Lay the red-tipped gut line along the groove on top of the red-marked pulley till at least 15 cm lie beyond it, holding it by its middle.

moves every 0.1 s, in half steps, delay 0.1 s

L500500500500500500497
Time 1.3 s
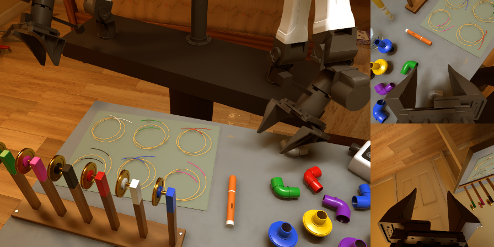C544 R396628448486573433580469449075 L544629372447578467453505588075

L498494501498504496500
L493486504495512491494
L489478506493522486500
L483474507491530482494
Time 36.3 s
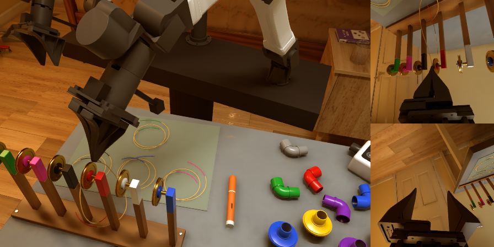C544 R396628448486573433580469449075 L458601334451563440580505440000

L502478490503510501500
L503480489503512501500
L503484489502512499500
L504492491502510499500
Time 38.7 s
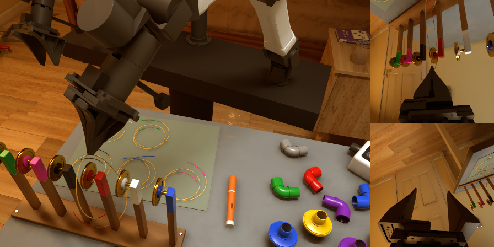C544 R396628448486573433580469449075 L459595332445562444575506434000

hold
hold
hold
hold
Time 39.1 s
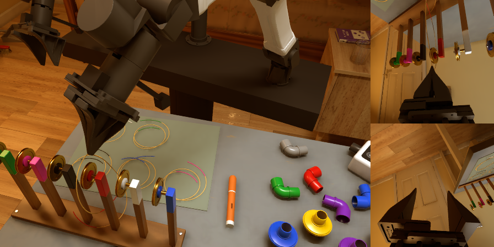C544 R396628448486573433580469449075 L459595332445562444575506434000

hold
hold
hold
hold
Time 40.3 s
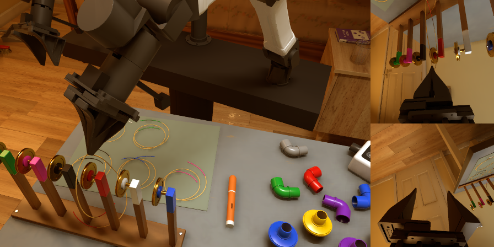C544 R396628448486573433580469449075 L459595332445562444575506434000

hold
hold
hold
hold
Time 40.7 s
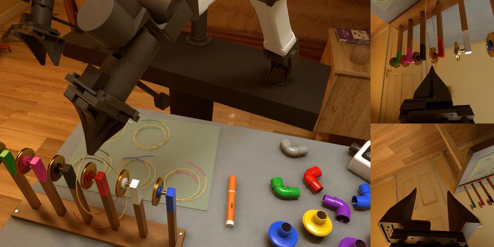C544 R396628448486573433580469449075 L459595332445562444575506434000

hold
hold
hold
hold
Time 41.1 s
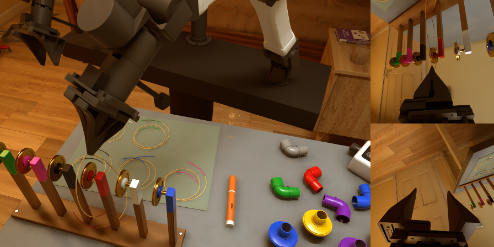C544 R396628448486573433580469449075 L459595332445562444575506434000

hold
hold
hold
hold
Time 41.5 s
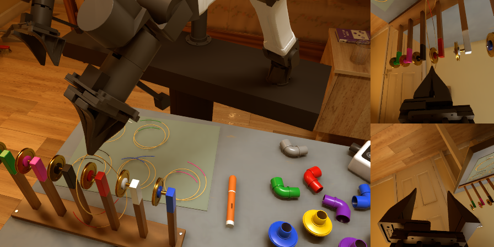C544 R396628448486573433580469449075 L459595332445562444575506434000

hold
hold
hold
hold
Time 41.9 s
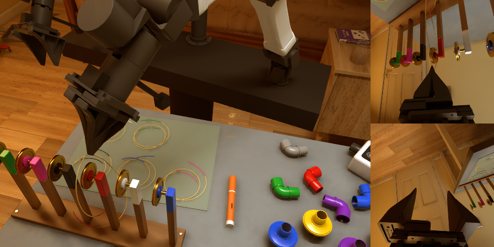C544 R396628448486573433580469449075 L459595332445562444575506434000

L500510500501494497500
L496510502501484497500
L500512500501478497500
L497512504501480497500
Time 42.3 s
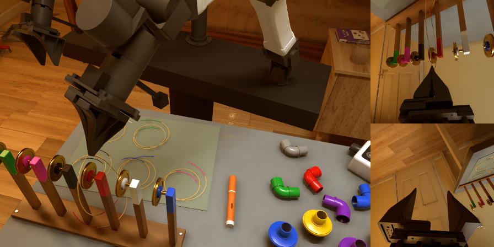C544 R396628448486573433580469449075 L459595332451562439580505440000

L497516506503484496500
L497520506503490496500
L497518504503494496500
hold
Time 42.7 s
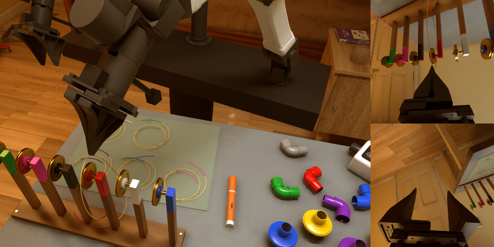C544 R396628448486573433580469449075 L459595333455562436584505446000

hold
hold
hold
hold
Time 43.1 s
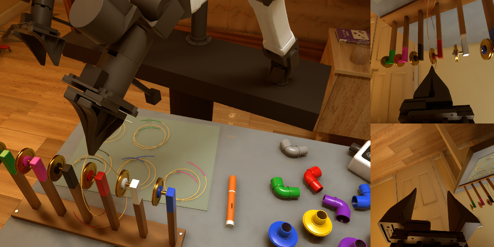C544 R396628448486573433580469449075 L459595333455562436584505446000

hold
hold
hold
hold
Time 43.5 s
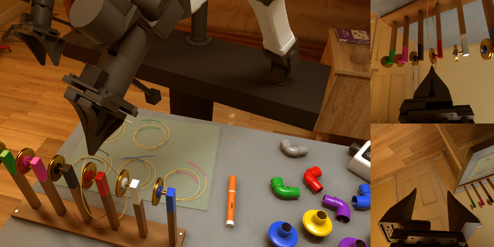C544 R396628448486573433580469449075 L459595333455562436584505446000

hold
hold
hold
hold
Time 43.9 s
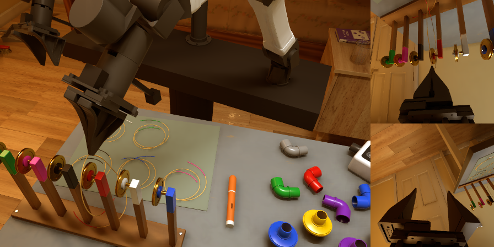C544 R396628448486573433580469449075 L459595333455562436584505446000

hold
hold
hold
hold
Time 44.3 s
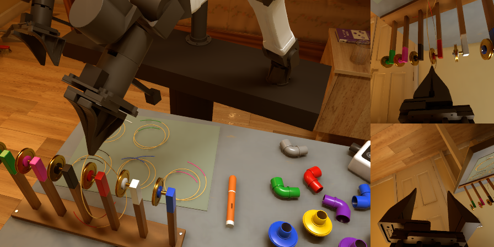C544 R396628448486573433580469449075 L459595333455562436584505446000

hold
hold
hold
hold
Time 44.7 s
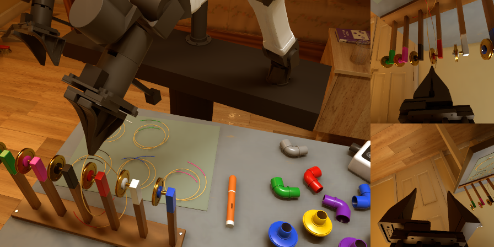C544 R396628448486573433580469449075 L459595333455562436584505446000

hold
hold
hold
hold
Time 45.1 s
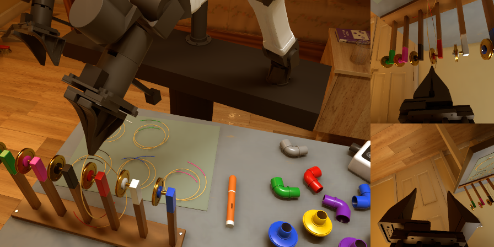C544 R396628448486573433580469449075 L459595333455562436584505446000

hold
hold
hold
hold
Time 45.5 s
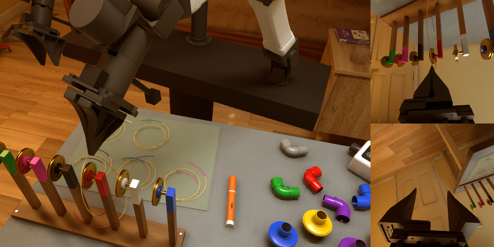C544 R396628448486573433580469449075 L459595333455562436584505446000

hold
hold
hold
hold
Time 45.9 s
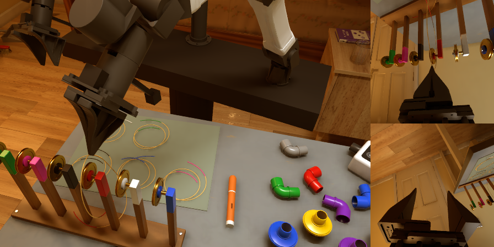C544 R396628448486573433580469449075 L459595333455562436584505446000

hold
L496514502504496500500
L495514503506494503500
L496516502
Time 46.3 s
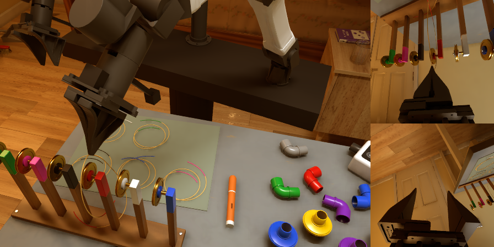C544 R396628448486573433580469449075 L459595333455562436585506447000

L496520502
L496524502
L498528501504498495500
L496532500
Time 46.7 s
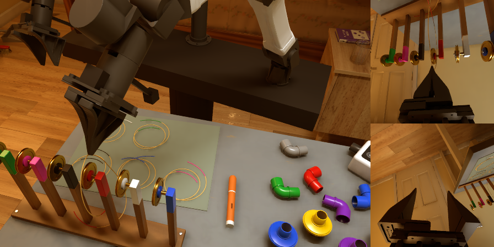C544 R396628448486573433580469449075 L459595333455562436585508448000

L496532500
L497526499
L498520501504498498500
hold
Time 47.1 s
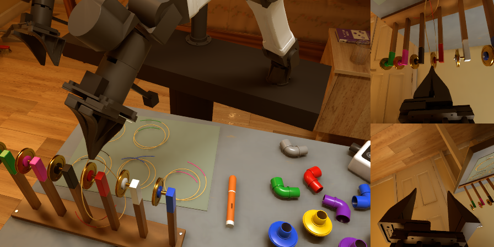C544 R396628448486573433580469449075 L458598333456563436585507448000

L498520501
hold
hold
hold
